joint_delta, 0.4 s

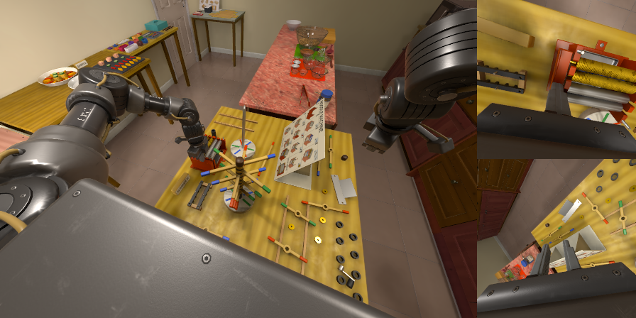R joints 129 16 -124 117 -74 0 116, 546 -222 420, 42 -29 -86, -81 32 -50, 26. L joints 84 46 -119 93 -57 -6 50, 492 380 101, 0 0 -100, 100 6 0, 0. Torso joints 933. Base. Head 22 54. Camera 117 27 759, 55 22 -81, 37 -93 0

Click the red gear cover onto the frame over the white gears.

R500498500498500501500500 L497504498497503500493500 B500500500 E500500
